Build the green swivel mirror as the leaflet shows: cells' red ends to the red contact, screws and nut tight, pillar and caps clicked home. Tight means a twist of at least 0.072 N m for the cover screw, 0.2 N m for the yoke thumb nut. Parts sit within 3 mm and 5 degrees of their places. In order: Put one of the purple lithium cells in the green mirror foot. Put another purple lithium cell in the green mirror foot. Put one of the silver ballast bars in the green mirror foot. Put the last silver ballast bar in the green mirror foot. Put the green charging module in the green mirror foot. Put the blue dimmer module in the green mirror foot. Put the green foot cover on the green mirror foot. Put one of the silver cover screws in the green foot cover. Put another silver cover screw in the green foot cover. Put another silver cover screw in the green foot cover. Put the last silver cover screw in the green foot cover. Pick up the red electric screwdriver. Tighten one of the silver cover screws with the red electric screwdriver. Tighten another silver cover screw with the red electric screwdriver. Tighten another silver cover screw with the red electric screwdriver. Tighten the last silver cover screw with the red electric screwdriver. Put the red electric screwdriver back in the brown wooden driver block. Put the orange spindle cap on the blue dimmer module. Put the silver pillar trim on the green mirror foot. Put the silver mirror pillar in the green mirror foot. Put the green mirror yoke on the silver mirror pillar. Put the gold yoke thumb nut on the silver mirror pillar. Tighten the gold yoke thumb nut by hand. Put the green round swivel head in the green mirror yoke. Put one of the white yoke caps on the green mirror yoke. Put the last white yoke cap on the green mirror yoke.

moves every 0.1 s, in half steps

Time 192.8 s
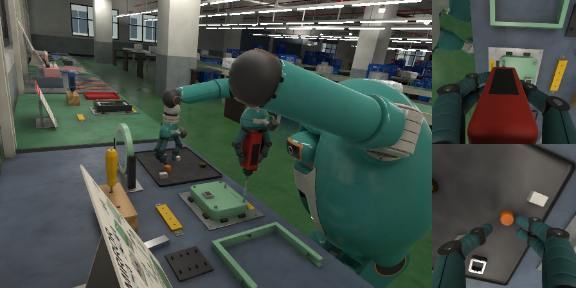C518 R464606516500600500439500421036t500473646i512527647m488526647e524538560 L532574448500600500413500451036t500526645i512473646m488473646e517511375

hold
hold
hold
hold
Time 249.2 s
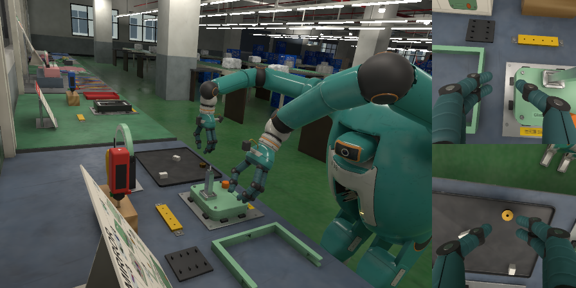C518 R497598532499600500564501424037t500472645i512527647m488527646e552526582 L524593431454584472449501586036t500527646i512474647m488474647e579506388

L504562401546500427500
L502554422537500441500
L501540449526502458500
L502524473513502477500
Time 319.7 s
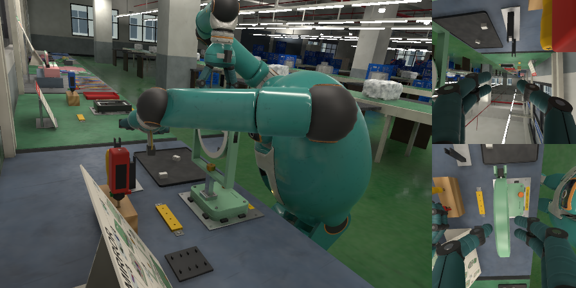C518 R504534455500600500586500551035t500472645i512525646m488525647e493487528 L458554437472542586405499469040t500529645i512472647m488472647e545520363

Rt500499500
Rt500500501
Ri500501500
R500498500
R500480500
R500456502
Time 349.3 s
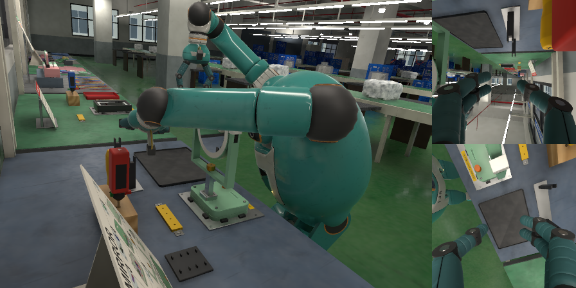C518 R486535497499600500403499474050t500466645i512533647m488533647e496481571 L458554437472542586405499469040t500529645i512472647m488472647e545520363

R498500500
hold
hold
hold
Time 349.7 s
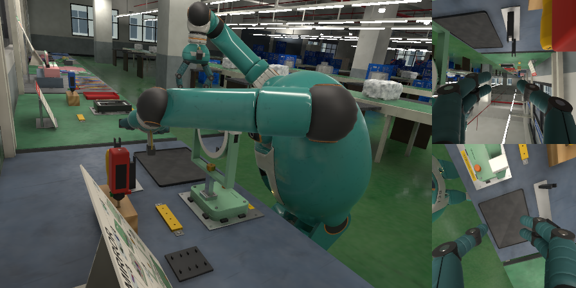C518 R486535497499600501403500475050t500466645i512533647m488533647e496481571 L458554437472542586405499469040t500529645i512472647m488472647e545520363

hold
hold
hold
hold
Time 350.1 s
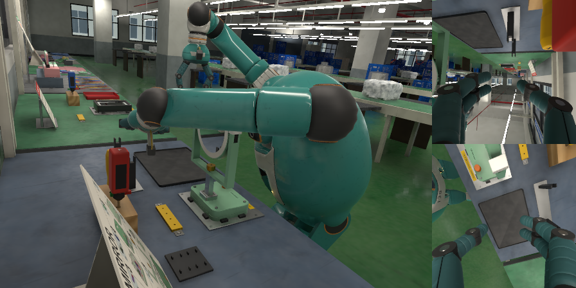C518 R486535497499600501403500475050t500466645i512533647m488533647e496481571 L458554437472542586405499469040t500529645i512472647m488472647e545520363

done
